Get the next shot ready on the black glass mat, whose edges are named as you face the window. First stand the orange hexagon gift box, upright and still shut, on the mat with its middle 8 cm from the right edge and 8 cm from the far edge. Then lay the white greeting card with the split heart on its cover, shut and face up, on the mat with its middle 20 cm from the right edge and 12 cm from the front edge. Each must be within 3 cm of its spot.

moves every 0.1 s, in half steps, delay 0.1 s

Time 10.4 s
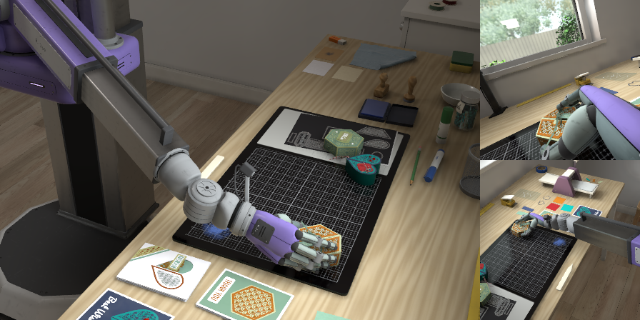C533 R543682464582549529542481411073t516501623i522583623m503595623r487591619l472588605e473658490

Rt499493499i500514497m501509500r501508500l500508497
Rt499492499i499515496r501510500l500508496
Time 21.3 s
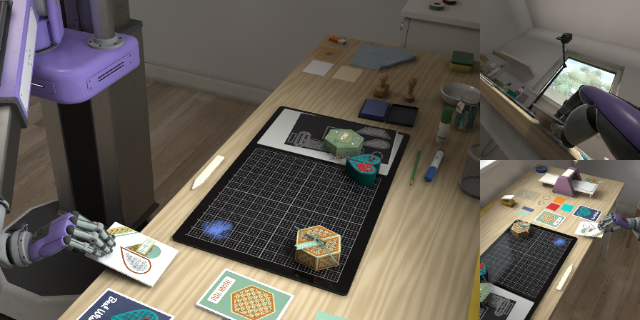C533 R444683463588547509547412504003t515538621i521556621m504557623r487554620l472554607e385673477

R517432512t501512495i499492497
R514444511t501512495i499491497m501496498l500499500
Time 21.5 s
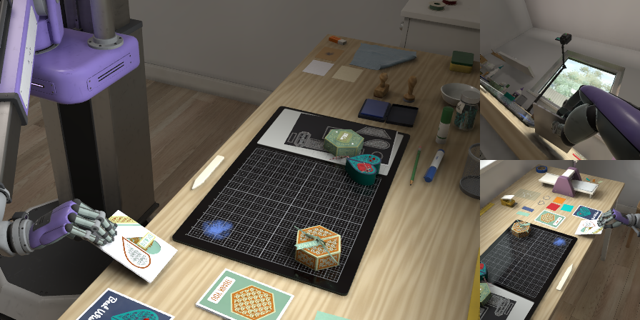C533 R446676464588547509547412504000t516541621i521556621m504555622r487554619l472554607e387667478

R509464509i500490497
Rm500496498l500499500
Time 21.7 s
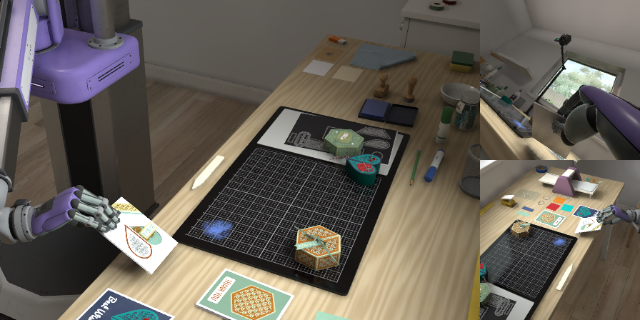C533 R448670465588548509547412504000t516542621i521556621m504555622r487553619l472554607e388661479

R501494502
R498498501499500498500
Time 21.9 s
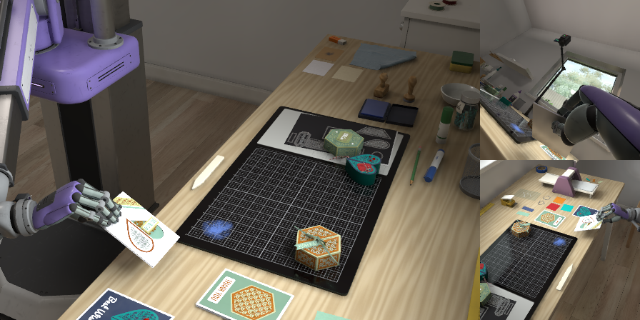C533 R448668466588547509547412504000t516541621i521556621m504555622r487553619l472553607e388660480

R498498501
R502498504
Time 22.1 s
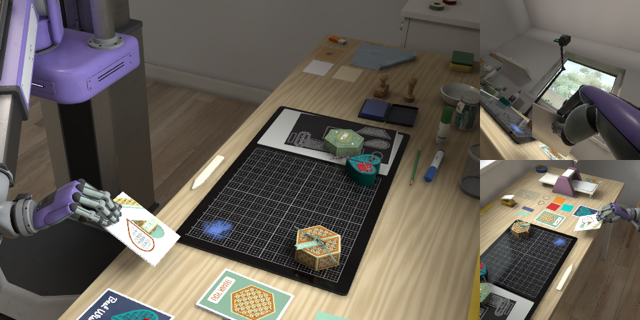C533 R448668466588547509547412504000t516541621i522555621m504555622r487554619l472553607e388660480

R519496515500498500500
R539492530500494500500
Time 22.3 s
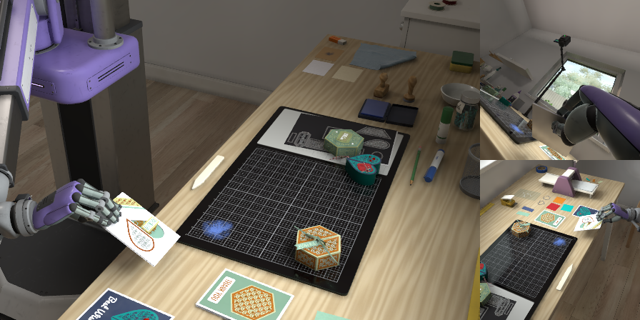C533 R448668466588547509547412504000t516541621i522555621m504555622r487554619l472553607e389660480

R563488547498492501500
R580486559499492503500
